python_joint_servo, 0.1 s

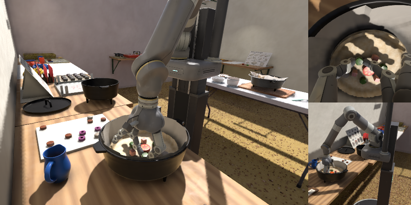R joints -54 48 -27 113 31 34 71, 479 240 72, 0 -3 -100, 15 -99 3, 20, tips 0 -24 176, 30 118 163, 0 19 178, -30 120 161. Torso joints 836. Base. Camera 810 601 439, -66 -66 -35, -72 70 5
arm.servo_j([-0.941, 0.833, -0.478, 1.975, 0.542, 0.599, 1.242])
arm.gripper.move(0.020)
arm.move_thumb(0.000, -0.024, 0.176)
arm.move_index(0.030, 0.118, 0.163)
arm.move_middle(0.000, 0.019, 0.178)
arm.move_ring(-0.030, 0.120, 0.161)
torso.move(0.836)
base.move(0.000, 0.000, 0.000)

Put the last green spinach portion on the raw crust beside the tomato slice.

arm.servo_j([-0.937, 0.837, -0.473, 1.976, 0.550, 0.589, 1.240])
arm.gripper.move(0.016)
arm.move_thumb(0.000, -0.023, 0.175)
arm.move_middle(0.000, 0.017, 0.177)
arm.move_ring(-0.030, 0.122, 0.160)
